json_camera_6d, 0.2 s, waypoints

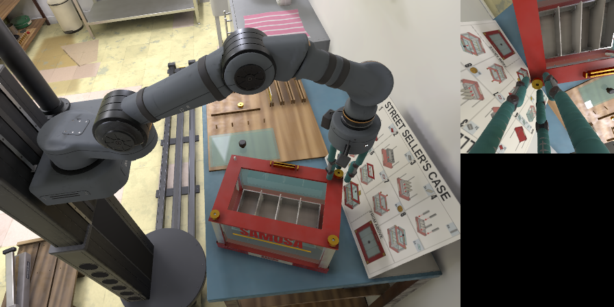R 290 51 789, 10 62 78, -96 28 -10, 37. Base. Camera 875, -10 -62 -77
{"arm": {"position": [0.290, 0.051, 0.789], "rotation": [0.277, 0.733, -0.621, -0.956, 0.276, -0.100], "gripper": 0.037}, "base": [0.000, 0.000, 0.000]}

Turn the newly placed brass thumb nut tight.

{"arm": {"position": [0.290, 0.051, 0.790], "rotation": [0.722, 0.493, -0.485, -0.685, 0.608, -0.402], "gripper": 0.000}, "base": [0.000, 0.000, 0.000]}
